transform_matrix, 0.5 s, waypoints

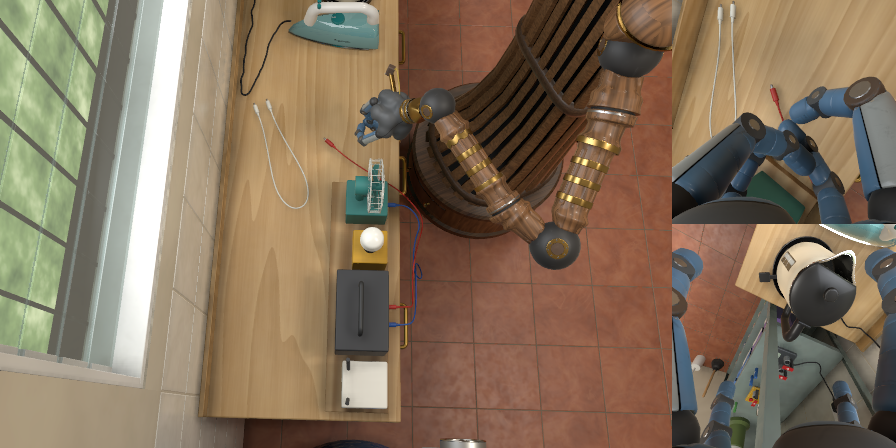R 333 -510 345, 5 0 -100, 75 -66 4, 195, tips 0 -110 179, 109 0 179, 0 109 179, -109 0 179. L 586 13 133, 41 -47 -78, -75 -66 0, 23, tips 0 21 163, -26 0 131, 0 -21 163, -5 0 161. Base. Camera 961 670 1560, -13 -28 -95, -92 39 1
right matrix: 0.660 0.749 0.054 0.333 0.750 -0.661 0.003 -0.510 0.038 0.038 -0.999 0.345; gripper: 0.195; thumb: 0.000 -0.110 0.179; index: 0.109 0.000 0.179; middle: 0.000 0.109 0.179; ring: -0.109 0.000 0.179
left matrix: 0.514 -0.752 0.413 0.586 -0.585 -0.660 -0.472 0.013 0.627 0.001 -0.779 0.133; gripper: 0.023; thumb: 0.000 0.021 0.163; index: -0.026 0.000 0.131; middle: 0.000 -0.021 0.163; ring: -0.005 0.000 0.161
base: 0.000 0.000 0.000

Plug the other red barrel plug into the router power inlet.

right matrix: 0.660 0.749 0.055 0.333 0.750 -0.661 0.003 -0.510 0.038 0.039 -0.999 0.345
left matrix: 0.515 -0.752 0.412 0.627 -0.585 -0.659 -0.473 0.020 0.627 0.003 -0.779 0.080; thumb: 0.000 0.022 0.163; index: -0.027 0.000 0.120; ring: 0.009 0.000 0.146
